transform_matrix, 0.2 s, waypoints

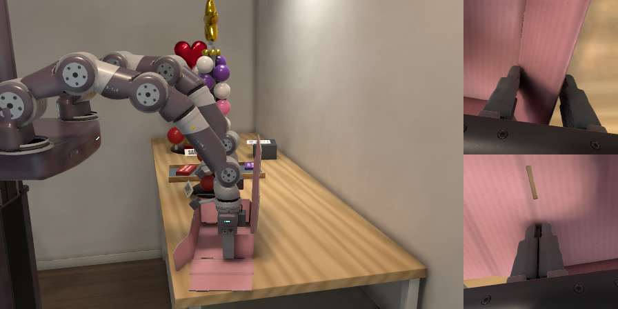R 543 -132 22, 0 0 -100, 1 100 0, 6. L 536 100 42, 0 -1 -100, -3 100 -1, 49. Base. Camera 584 -1220 572, -3 97 -25, 100 2 -1
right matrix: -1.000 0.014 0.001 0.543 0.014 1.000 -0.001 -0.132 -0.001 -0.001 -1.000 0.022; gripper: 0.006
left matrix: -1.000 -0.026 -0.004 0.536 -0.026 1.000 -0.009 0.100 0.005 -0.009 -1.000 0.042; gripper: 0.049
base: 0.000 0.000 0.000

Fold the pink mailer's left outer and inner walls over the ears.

right matrix: -1.000 0.018 0.002 0.543 0.018 1.000 0.002 -0.132 -0.002 0.002 -1.000 0.020; gripper: 0.000
left matrix: -1.000 -0.026 -0.007 0.535 -0.026 1.000 0.000 0.106 0.007 0.000 -1.000 0.033; gripper: 0.032
base: 0.000 0.000 0.001
